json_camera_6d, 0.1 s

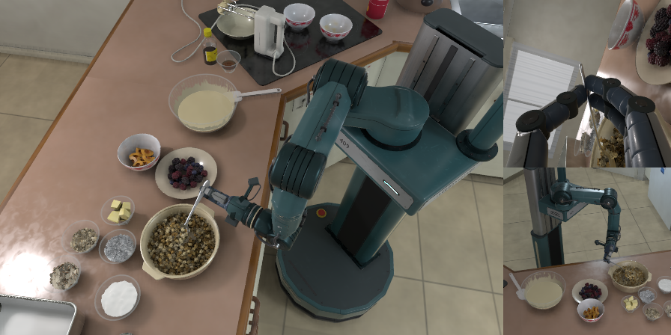R -119 58 932, -86 -42 28, 18 26 95, 0, tips 0 -5 121, 10 4 122, -10 6 123. Camera 938, 0 -56 -83
{"arm": {"position": [-0.119, 0.058, 0.932], "rotation": [0.474, -0.868, 0.149, 0.183, 0.262, 0.948], "gripper": 0.000, "thumb": [0.000, -0.005, 0.121], "index": [0.010, 0.004, 0.122], "middle": [-0.010, 0.006, 0.123]}}

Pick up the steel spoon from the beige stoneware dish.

{"arm": {"position": [-0.123, 0.052, 0.907], "rotation": [0.456, -0.890, 0.030, 0.242, 0.156, 0.958], "gripper": 0.000, "thumb": [0.000, 0.017, 0.106], "index": [0.010, -0.013, 0.112], "middle": [-0.010, -0.016, 0.110]}}
